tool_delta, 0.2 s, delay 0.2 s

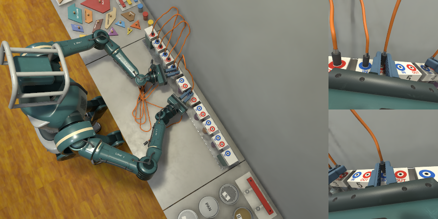R 188 1266 473, 72 5 69, 69 -1 -72, 13. L 120 1270 607, 95 1 30, 30 -1 -95, 12. Base. Camera 1429, 4 96 29, 100 -4 0

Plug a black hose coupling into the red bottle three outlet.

R479500501500499500488 L480500500500500500488 B500500500
